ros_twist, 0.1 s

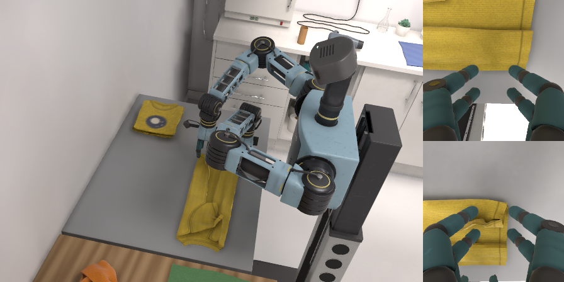R 418 -182 51, 0 0 -100, 0 -100 0, 39, tips 19 -28 131, 19 28 131, -19 28 131, -19 -28 131. L 277 -153 61, 0 1 -100, 1 -100 -1, 39, tips 19 28 131, 19 -28 131, -19 -28 131, -19 28 132. Base. Camera 274 1063 1152, 8 -76 -64, -98 -18 10

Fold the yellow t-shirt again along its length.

right_twist: {linear: {x: -0.008, y: -0.005, z: -0.030}, angular: {x: 0.01, y: 0.02, z: 0.00}}
right_gripper: {position: 0.039}
right_thumb: {thumb_x: 0.000, thumb_y: 0.000, thumb_z: 0.000}
right_index: {index_x: 0.000, index_y: 0.000, index_z: 0.000}
right_middle: {middle_x: 0.000, middle_y: 0.000, middle_z: 0.000}
right_ring: {ring_x: 0.000, ring_y: 0.000, ring_z: 0.000}
left_twist: {linear: {x: 0.003, y: -0.062, z: -0.047}, angular: {x: 0.00, y: 0.00, z: 0.00}}
left_gripper: {position: 0.039}
left_thumb: {thumb_x: 0.000, thumb_y: 0.000, thumb_z: 0.000}
left_index: {index_x: 0.000, index_y: 0.000, index_z: 0.000}
left_middle: {middle_x: 0.000, middle_y: 0.000, middle_z: 0.000}
left_ring: {ring_x: 0.000, ring_y: 0.000, ring_z: 0.000}
cmd_vel: {linear: {x: 0.000, y: 0.000}, angular: {z: 0.00}}
